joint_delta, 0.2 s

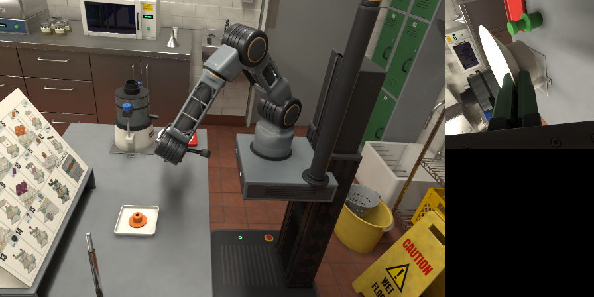R joints -37 34 110 -45 85 61, 408 96 982, 1 -87 -49, -1 49 -87, 3. Torso joints 521. Base. Camera 356 991 1555, -10 -84 -54, -99 6 9

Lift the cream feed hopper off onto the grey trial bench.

R458558495531475553497 B500500500
